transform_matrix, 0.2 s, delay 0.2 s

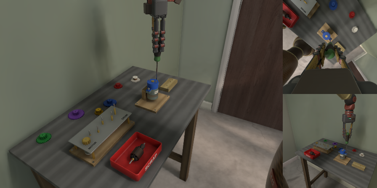R 618 -359 264, -1 0 -100, 54 -84 -1, 32. Camera 440 419 550, 26 -80 -55, -96 -29 -3
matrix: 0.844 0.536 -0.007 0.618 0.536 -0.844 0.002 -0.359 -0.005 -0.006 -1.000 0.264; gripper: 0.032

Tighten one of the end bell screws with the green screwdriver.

matrix: 0.996 0.084 0.001 0.619 0.084 -0.996 0.001 -0.358 0.001 -0.001 -1.000 0.262; gripper: 0.000
